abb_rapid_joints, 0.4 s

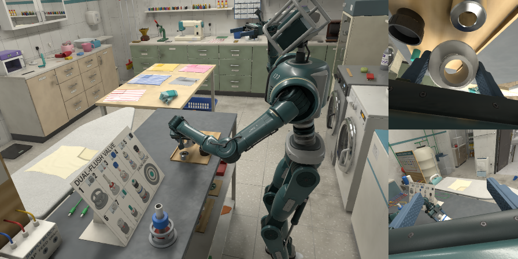R joints 41 67 30 135 -84 74 22, 339 -267 572, 84 55 -7, 55 -84 3, 110. L joints 52 27 -50 73 -96 76 121, 548 82 90, 2 -62 -78, 100 3 1, 74. Torso joints 478. Base. Camera 125 1288 817, 26 -85 -46, -96 -27 -6
T_ROB_R: MoveAbsJ [41.2,67.4,29.9,134.7,-83.6,73.8,22.4], vmax, fine, tool0;
T_ROB_R: g_MoveTo 110.0;
T_ROB_L: MoveAbsJ [51.8,26.8,-49.7,73.4,-96.1,75.9,121.3], vmax, fine, tool0;
T_ROB_L: g_MoveTo 74.3;
Set_torso [477.9];
Set_base [0.0,0.0,0.0];

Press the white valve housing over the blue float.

T_ROB_R: MoveAbsJ [41.2,67.4,30.0,134.8,-83.6,73.8,22.4], vmax, fine, tool0;
T_ROB_L: MoveAbsJ [57.9,35.6,-50.1,77.9,-93.9,88.5,117.4], vmax, fine, tool0;
T_ROB_L: g_MoveTo 64.4;
Set_base [0.0,0.2,0.0];
